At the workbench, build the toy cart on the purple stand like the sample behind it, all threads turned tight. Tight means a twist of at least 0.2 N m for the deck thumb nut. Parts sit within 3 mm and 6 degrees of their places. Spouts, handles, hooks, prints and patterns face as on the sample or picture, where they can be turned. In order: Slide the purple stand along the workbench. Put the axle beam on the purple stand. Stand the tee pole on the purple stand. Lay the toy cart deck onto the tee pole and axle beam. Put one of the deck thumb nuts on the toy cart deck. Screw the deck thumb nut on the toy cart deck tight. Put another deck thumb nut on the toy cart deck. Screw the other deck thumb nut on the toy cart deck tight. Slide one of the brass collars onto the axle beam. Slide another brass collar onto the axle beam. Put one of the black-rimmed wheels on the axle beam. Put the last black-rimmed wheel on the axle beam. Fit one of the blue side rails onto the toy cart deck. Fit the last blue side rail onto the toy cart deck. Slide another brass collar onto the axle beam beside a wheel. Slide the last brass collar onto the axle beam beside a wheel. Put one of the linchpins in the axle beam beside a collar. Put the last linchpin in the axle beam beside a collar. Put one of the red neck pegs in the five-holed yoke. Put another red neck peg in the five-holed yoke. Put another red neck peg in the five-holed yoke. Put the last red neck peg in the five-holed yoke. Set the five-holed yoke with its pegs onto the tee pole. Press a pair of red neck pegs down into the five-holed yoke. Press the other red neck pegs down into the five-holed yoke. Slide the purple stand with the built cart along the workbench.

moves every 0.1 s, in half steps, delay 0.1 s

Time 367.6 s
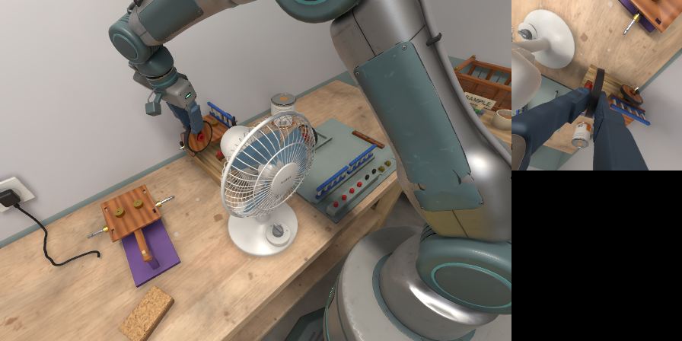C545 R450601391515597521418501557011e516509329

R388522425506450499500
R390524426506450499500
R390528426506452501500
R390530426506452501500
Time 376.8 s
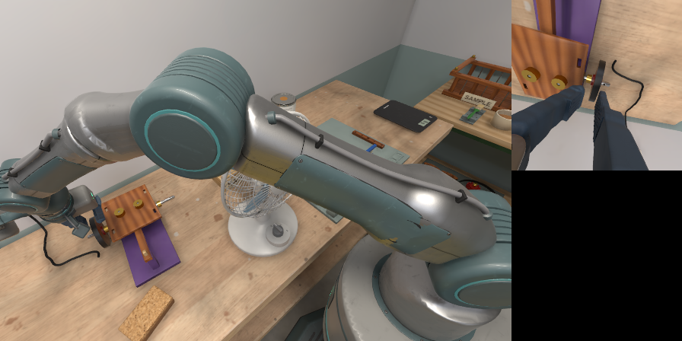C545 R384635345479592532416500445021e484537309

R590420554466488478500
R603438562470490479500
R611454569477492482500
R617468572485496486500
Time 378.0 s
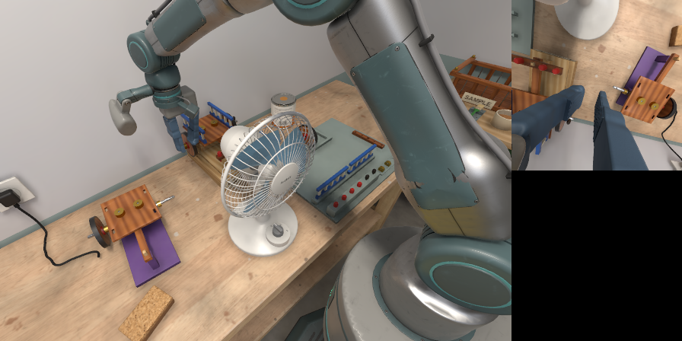C545 R447610387497600501423499436021e519509334

R616496574502500498500
R616496576
R616498576
R614498575
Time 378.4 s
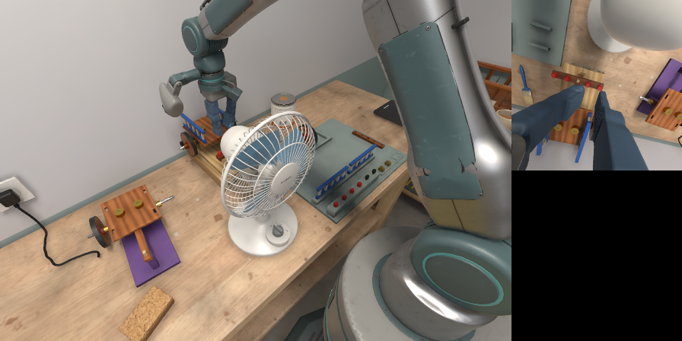C545 R471609402497600502423499436021e531505338

R615500573502502500500
R616504574
R616504574
R615506573502500498500
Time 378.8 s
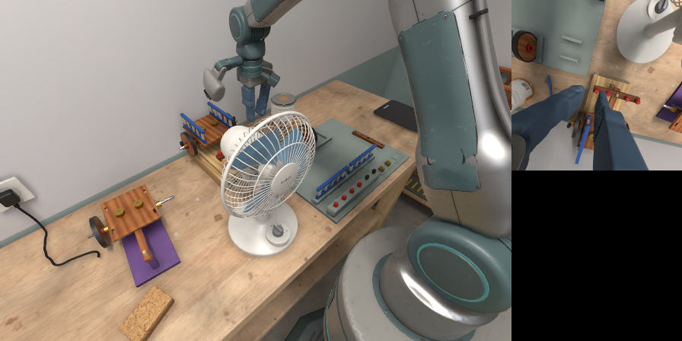C545 R491609416497600502422499437021e541504344

R615510573
R615518571
R613524571500500498500
R606542565499498496500
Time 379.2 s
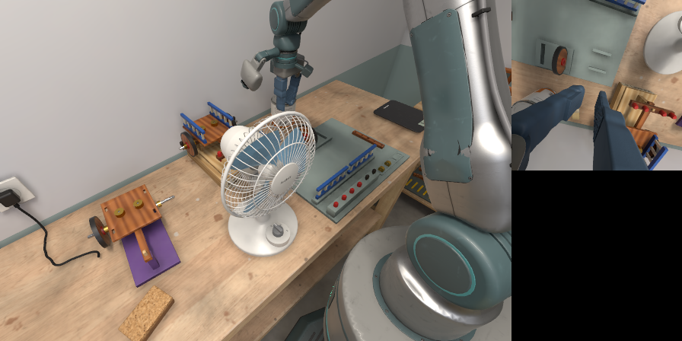C545 R515610432497600503423499437021e550506352

R599562560497498495500
R578578545497498495500
R557582529499500496500
R528572513
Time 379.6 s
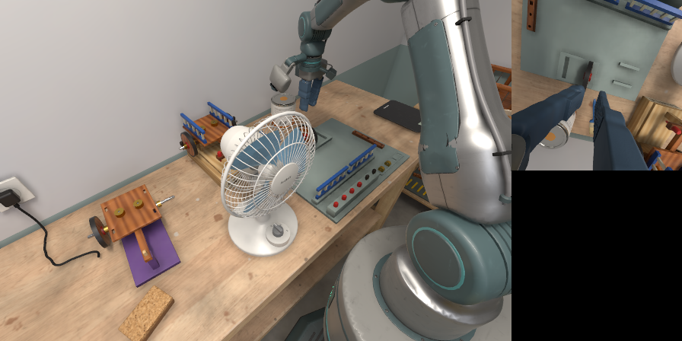C545 R538622446499600500423499436022e557514364

R510560502500500498500
R500542498
R498532498
R498518498
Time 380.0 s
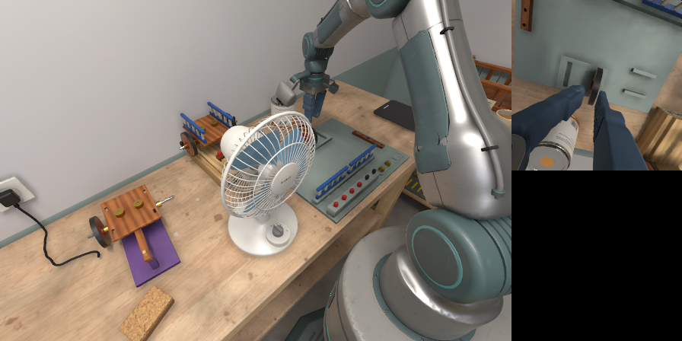C545 R542635448500600500423500436021e557520370

hold
hold
hold
hold
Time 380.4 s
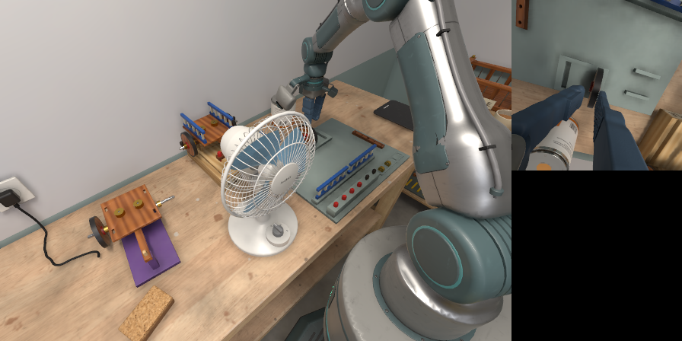C545 R542637449500600500423500436021e557521371

hold
R497500495
hold
hold
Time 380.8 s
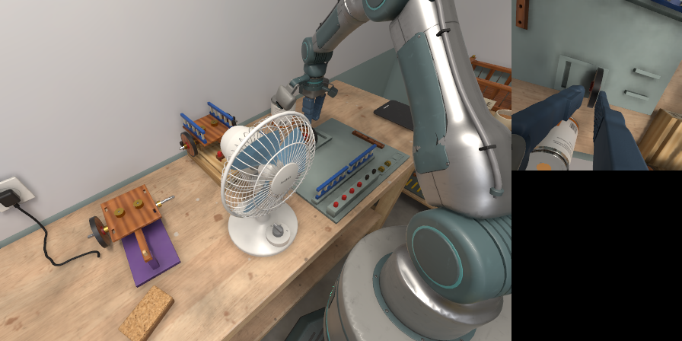C545 R541637448500600500423500436021e557521371

hold
hold
hold
hold
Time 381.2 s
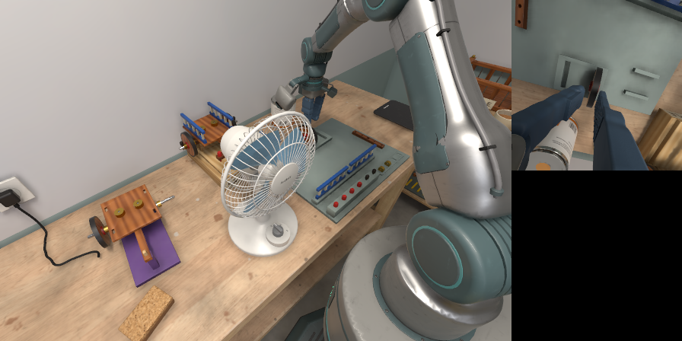C545 R541637448500600500423500436021e556521370

hold
hold
hold
hold
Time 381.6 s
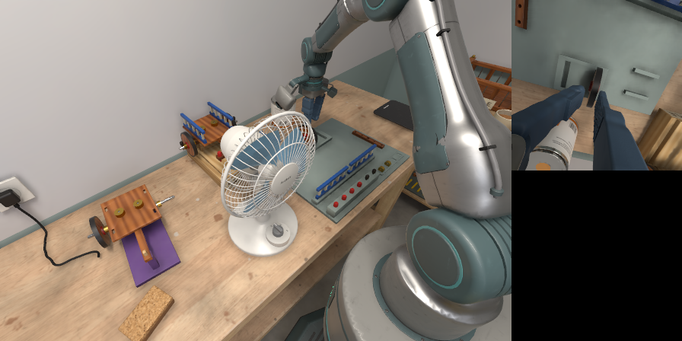C545 R541637448500600500423500436021e556521370

hold
R498514498
R498526498
R498532498
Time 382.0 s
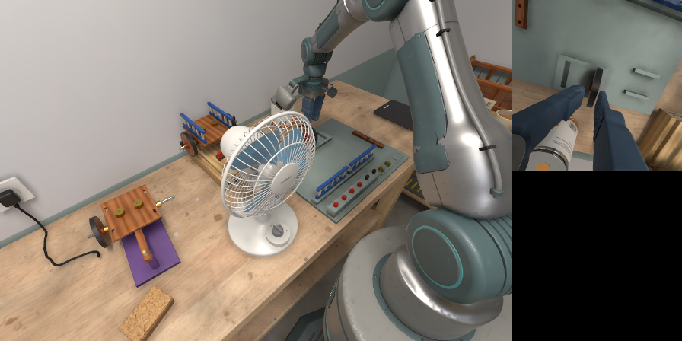C545 R541638448500600500423500436021e556522371

R500530498
R500528498
R501524496
R501512496
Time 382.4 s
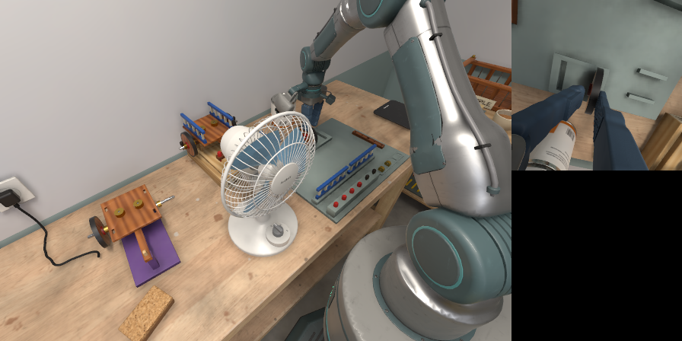C545 R541644448500600500423500436021e556525373

hold
R498500498
hold
hold
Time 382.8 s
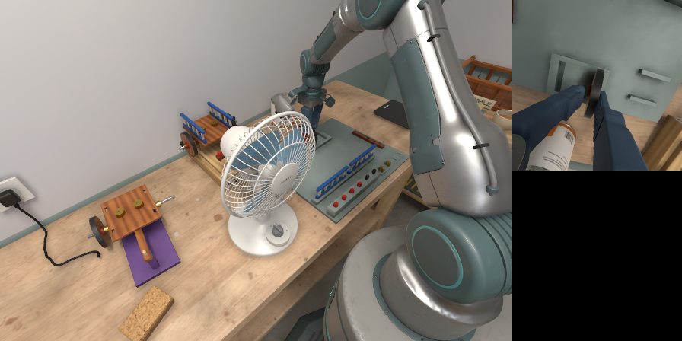C545 R541646448500600500423500436021e556525374

R500500498500500500486
hold
hold
hold
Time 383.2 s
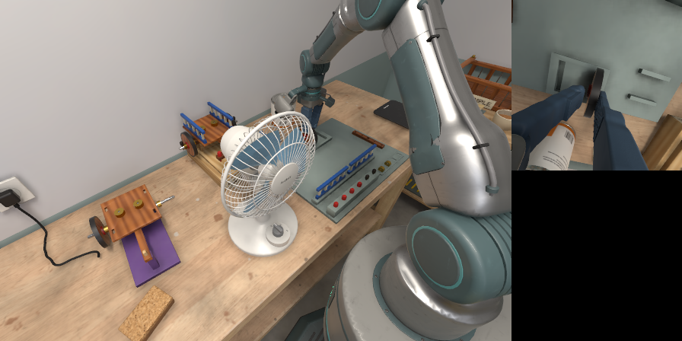C545 R541646448500600500423500436021e556525374

hold
hold
hold
hold
